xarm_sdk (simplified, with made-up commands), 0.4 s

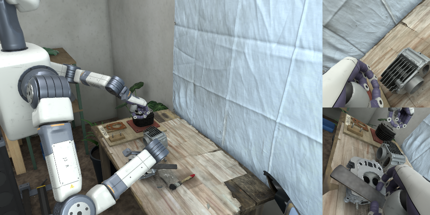R 402 -243 67, 6 19 -98, 59 79 19, 12, tips 17 29 107, 18 66 110, 6 45 63, -10 43 56, -22 42 51. L 539 4 148, 5 0 -100, -94 32 -5, 0, tips 17 -39 106, 20 -51 108, 7 -44 68, -10 -41 61, -21 -40 55. Base. Camera -128 -972 764, 57 70 -42, 77 -64 0
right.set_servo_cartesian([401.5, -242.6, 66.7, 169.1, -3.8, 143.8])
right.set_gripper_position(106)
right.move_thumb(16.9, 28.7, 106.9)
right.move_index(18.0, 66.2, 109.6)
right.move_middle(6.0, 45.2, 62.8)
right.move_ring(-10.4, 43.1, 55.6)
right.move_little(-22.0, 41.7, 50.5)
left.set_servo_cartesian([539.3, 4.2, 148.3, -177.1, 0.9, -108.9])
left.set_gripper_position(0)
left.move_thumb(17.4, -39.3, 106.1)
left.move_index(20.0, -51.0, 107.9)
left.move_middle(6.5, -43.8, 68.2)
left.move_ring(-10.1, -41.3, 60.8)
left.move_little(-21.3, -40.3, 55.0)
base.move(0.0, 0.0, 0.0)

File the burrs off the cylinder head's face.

right.set_servo_cartesian([396.5, -229.1, 68.5, 169.2, -3.7, 143.7])
right.set_gripper_position(0)
right.move_thumb(18.9, 53.4, 90.8)
right.move_index(23.3, 38.0, 90.2)
right.move_middle(6.0, 44.5, 62.4)
right.move_ring(-10.2, 42.5, 55.7)
right.move_little(-21.4, 41.2, 51.3)
left.set_servo_cartesian([540.0, 4.3, 147.9, -177.1, 0.9, -108.9])
left.set_gripper_position(3)
left.move_thumb(17.7, -40.7, 105.4)
left.move_index(19.3, -49.1, 106.9)
left.move_middle(6.5, -43.8, 68.0)
left.move_ring(-10.2, -41.4, 61.0)
left.move_little(-20.9, -40.3, 54.9)
